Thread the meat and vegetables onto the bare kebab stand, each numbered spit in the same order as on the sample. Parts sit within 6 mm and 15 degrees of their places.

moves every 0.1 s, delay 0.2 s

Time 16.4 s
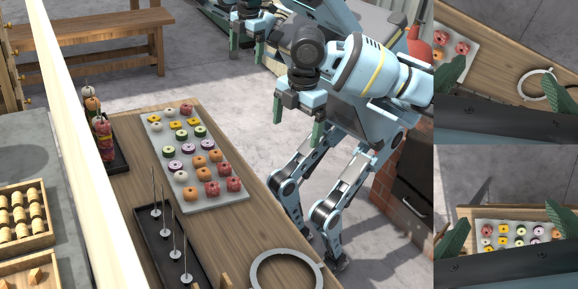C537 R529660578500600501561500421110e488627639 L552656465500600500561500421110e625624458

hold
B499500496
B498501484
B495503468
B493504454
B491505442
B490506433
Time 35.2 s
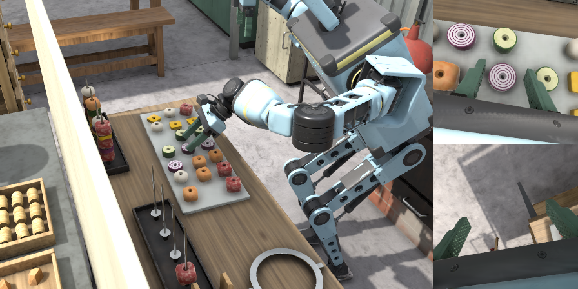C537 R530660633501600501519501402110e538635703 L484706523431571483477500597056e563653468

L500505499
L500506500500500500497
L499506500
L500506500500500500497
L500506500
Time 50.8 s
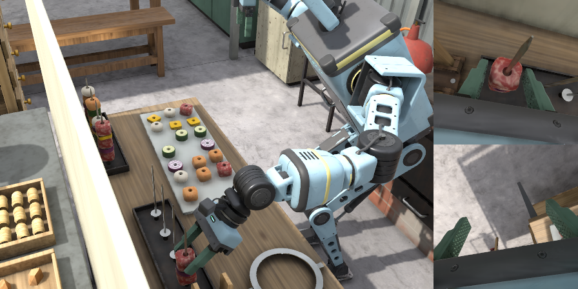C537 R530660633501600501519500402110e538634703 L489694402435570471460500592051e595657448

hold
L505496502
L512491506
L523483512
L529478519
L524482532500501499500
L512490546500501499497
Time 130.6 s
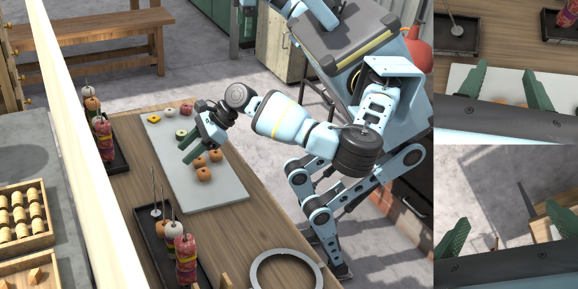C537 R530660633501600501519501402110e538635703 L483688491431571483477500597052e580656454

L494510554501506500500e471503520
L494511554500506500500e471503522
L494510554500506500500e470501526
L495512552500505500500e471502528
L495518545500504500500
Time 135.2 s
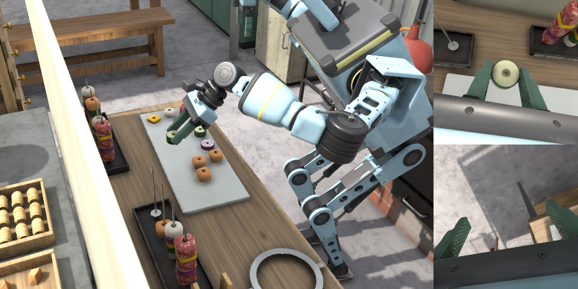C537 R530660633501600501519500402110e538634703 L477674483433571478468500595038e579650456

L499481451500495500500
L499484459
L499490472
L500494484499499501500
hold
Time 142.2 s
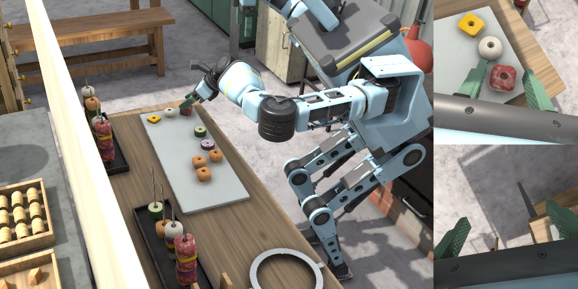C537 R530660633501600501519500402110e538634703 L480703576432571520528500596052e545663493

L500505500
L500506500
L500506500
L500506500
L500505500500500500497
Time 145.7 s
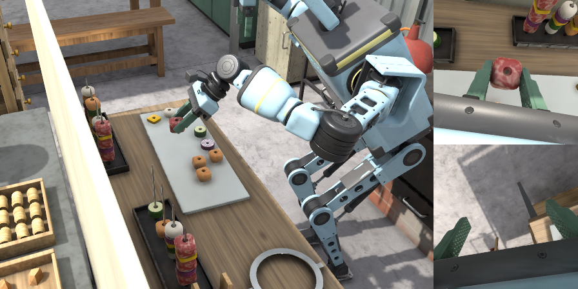C537 R530660633501600501519500402110e538634703 L478674494431571483476500597038e575651458

L499486446500492500500e515495492
L499486446500492500500e512495494
L499487449500493500500
L499487455500495500500
L500491467
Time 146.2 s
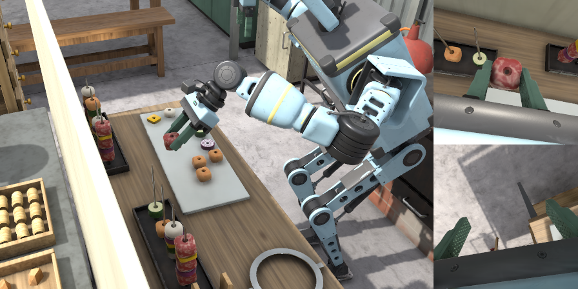C537 R530660633501600501519500402110e538634703 L477666466435571473462500592038e582649454

L500494480
L500498491
L500499498499500501500
hold
hold
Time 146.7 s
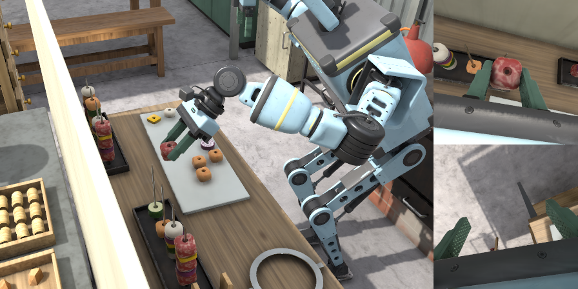C537 R530660633501600501519501402110e538634703 L477663455435571472460500592038e584649453

L489501495
L479502491
L476503491
L480503492
L488505494
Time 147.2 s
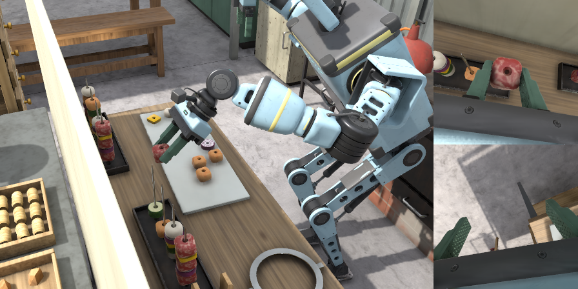C537 R530660633501600501519501402110e538634703 L470664453435571472460500592038e578649457

L495508497
L499512499
L500516500
L500523500
L500529500
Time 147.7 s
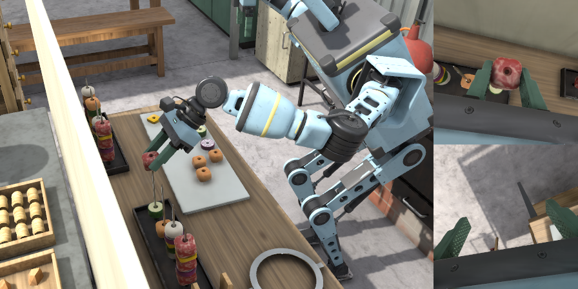C537 R530660633501600501519500402110e538634703 L467669451435571472460500592038e576651457

L500536500
L500539500e505512496
L500540500
L500538500
L500533500
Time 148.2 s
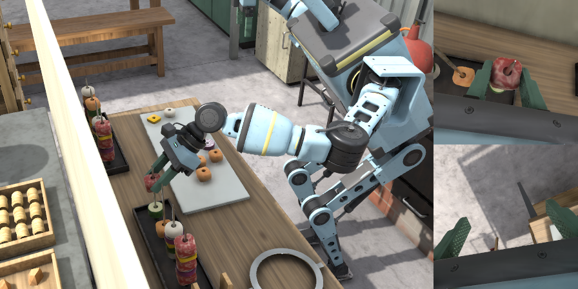C537 R530660633501600501519500402110e538635703 L467688451435570471460500592038e578658455

L500525500
L500514500
L500507500500499500513
hold
hold
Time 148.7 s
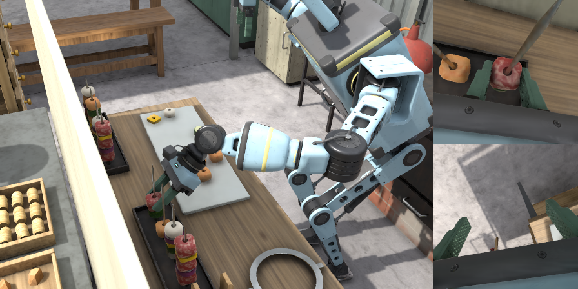C537 R530660633501600501519500402110e538635703 L467700451435570471460500591041e579663455

hold
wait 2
L505496502
L512491505
L522484510
L530479518
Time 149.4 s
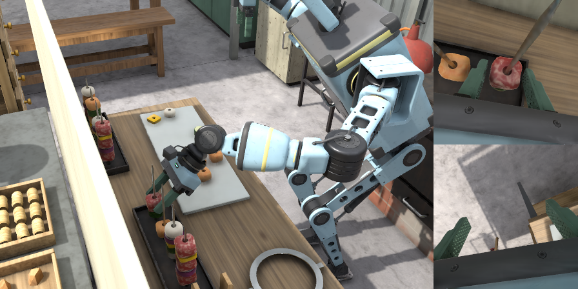C537 R530660633501600501519500402110e538635703 L468699452435570471459500591051e581662454

L531479529
L528482539501501499505e511491495
L521487548e501489500
L516492552500500499500
L514494554
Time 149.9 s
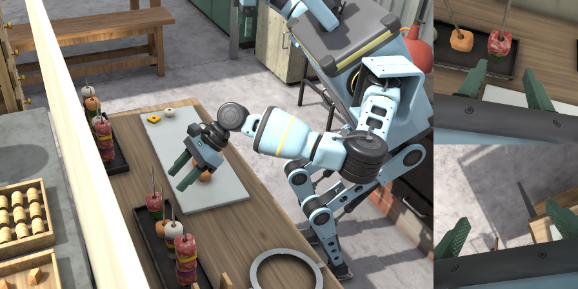C537 R530660633501600501519501402110e538635703 L483689466435571472460500592056e588658450

L513497554
L513500554
L513505554e476496514
L513510553
L512514552
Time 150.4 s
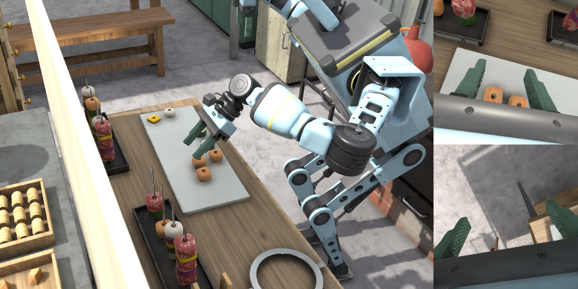C537 R530660633501600501519501402110e538634703 L491687495435571471460500592056e578656456

L512517551
L512518549e469505526
L510525541e474508523
L507530530
L504527517
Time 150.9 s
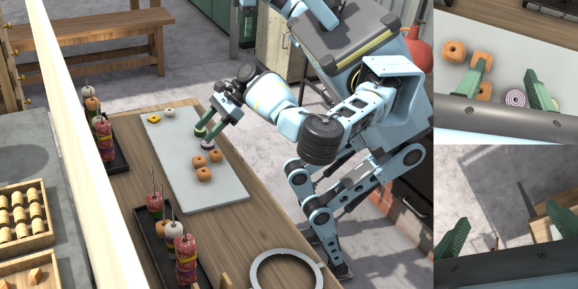C537 R530660633501600501519501402110e538635703 L497696522435571471460500592056e562659468

L502519507
L500509501
L500504500
hold
hold
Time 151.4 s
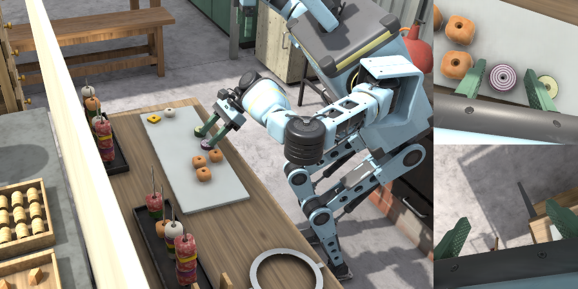C537 R530660633501600501519501402110e538635702 L499706528435571471460500592056e559664471

hold
L500501500
L500503500
L500505500
L500506500500500500497
L500506500500500500496
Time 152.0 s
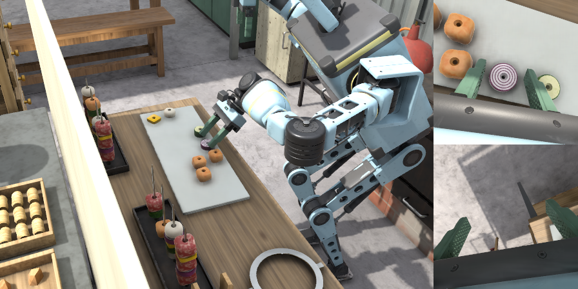C537 R530660633501600501519500402110e538635703 L499707528435571472460500592056e559665471

L500506500
L500506500500500500497
L500504500
L500502500500500500497
hold
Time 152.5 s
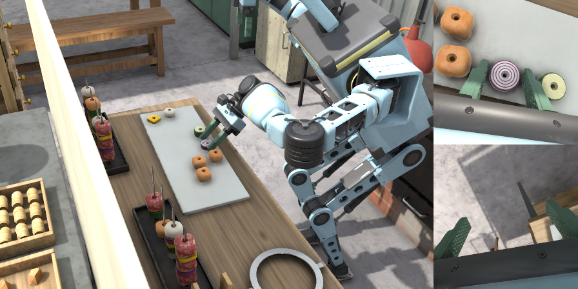C537 R530660633501600501519500402110e538635703 L499710528435571472460500592049e560666471

L500500500500500500497
hold
L500499500500500500497
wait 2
L500494500
L500485500
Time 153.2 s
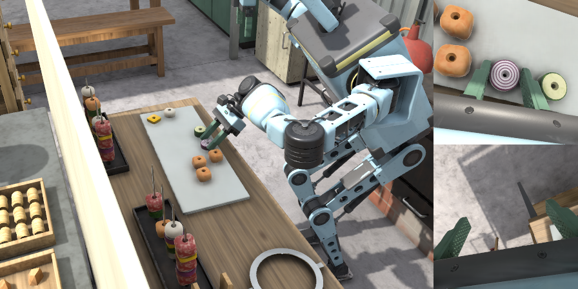C537 R530660633501600501519500402110e538635703 L499710528435571472460500592043e560666471

L500471497e502482498
L500462492e506478493
L499460478e516479484
L498466463e526484476
L496470454e532487473
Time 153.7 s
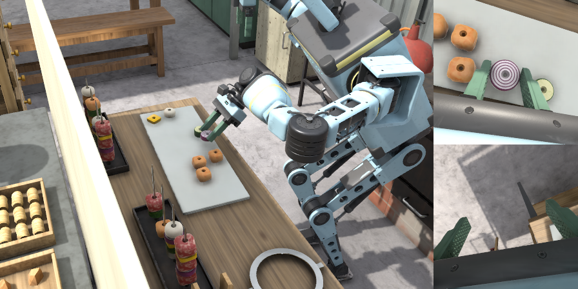C537 R530660633501600501519500402110e538635703 L499697526435571472460500592043e563658468

L496475452e533492475
L495476451e533495477
L493477451e530496481
L488479451e526496485
L483479452500500501500e519496490
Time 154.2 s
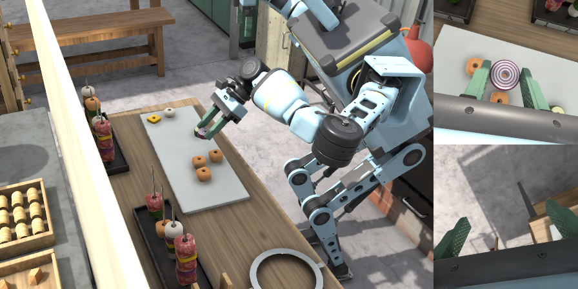C537 R530660633501600501519500402110e538635703 L496682501436571472460500592043e580654455

L479481454e511496493
L477484454
L476482454
L477482455
L479483458
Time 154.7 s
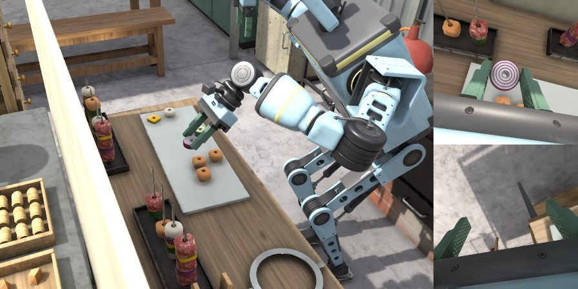C537 R530660633501600501519500402110e538635703 L486672475435571472460500592043e585652452

L481485462
L486489472
L491493483
L496497492
hold
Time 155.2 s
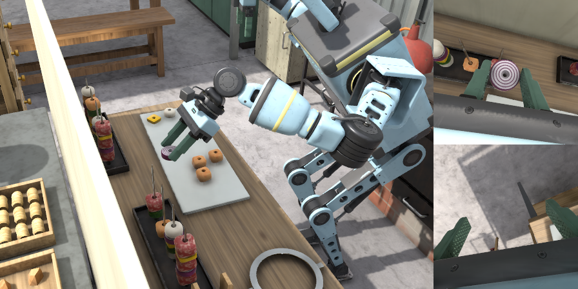C537 R530660633501600501519501402110e538635703 L476664456435571472460500592043e582651454

hold
hold
L491501496
L482501493
L480502493
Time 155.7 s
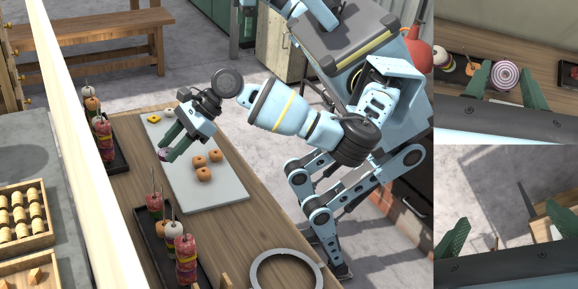C537 R530660633501600501519501402110e538635703 L474664454435571472460500592043e581651455

L483504493e489497508
L490506495
L495508498
L499513499
L500516500
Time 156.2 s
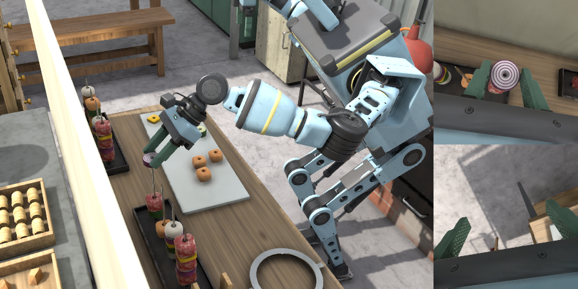C537 R530660633501600501519500402110e538634703 L467667451435571472460500592043e576650458

L500523500
L500530500
L500536500
L500539500
L500534500
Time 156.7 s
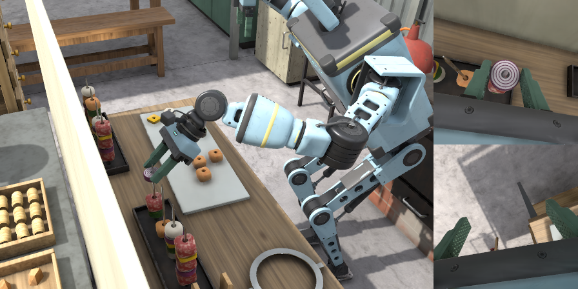C537 R530660633501600501519500402110e538634703 L467680451435571472460500592043e577656456

L500525500
L500515500
L500507500500500500513
L500502500
hold
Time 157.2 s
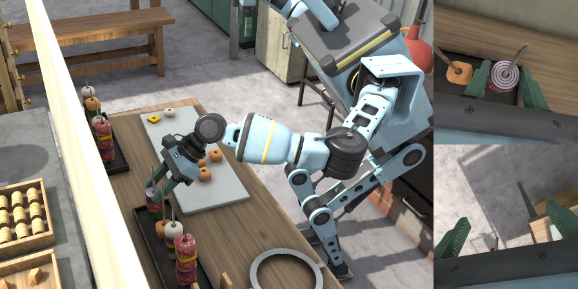C537 R530660633501600501519500402110e538634703 L467692451435571472460500592043e578661455

hold
hold
hold
hold
hold
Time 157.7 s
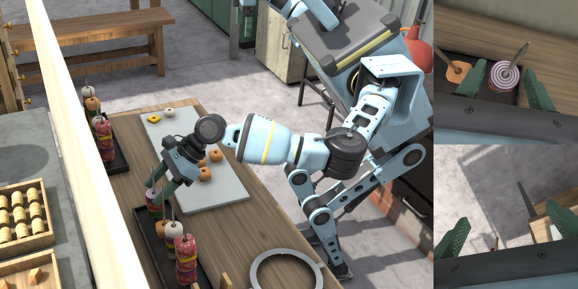C537 R530660633501600501519500402110e538634703 L467692451435571472460500592056e578661455

L505497502
L511492505
L521485509e516491491
L529481515
L533484524
L532491533500499499493
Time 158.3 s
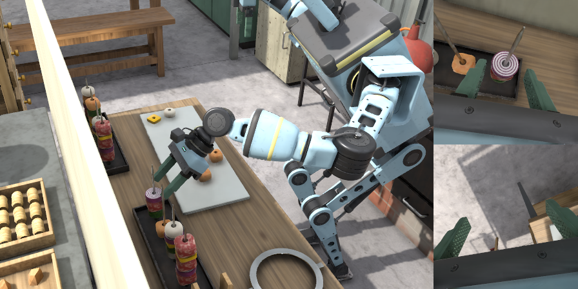C537 R530660633501600501519501402110e538635703 L475687455435570471460500591056e585658452

L528500541500498499500
L523508545500497500500
L521512548500497500500
L520513548e489500505
L520513547501498499500e484499508
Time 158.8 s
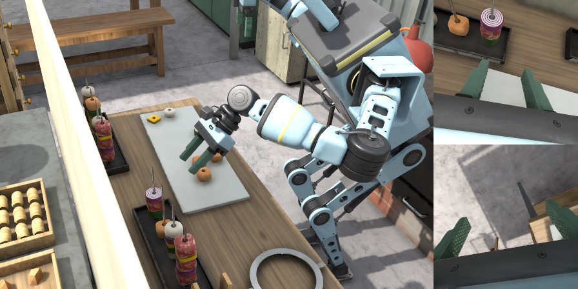C537 R530660633501600501519501402110e538635703 L490687477436570469456500590049e588659451

L520512547501497499500e480502510
L520513547e477501513
L520513546500498500500
L518517540500498500500
L514521533
